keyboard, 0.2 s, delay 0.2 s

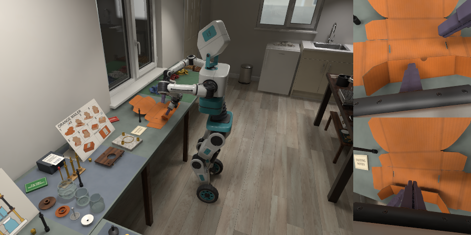R -117 960 1906, -16 92 -35, 43 39 81, 2. L -76 1032 1810, -38 87 30, 32 -18 93, 0. Base. Camera 1064, 1 51 86, 100 -1 0

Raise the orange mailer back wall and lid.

R> a5 r1 w15 k4 e7 l3 z40
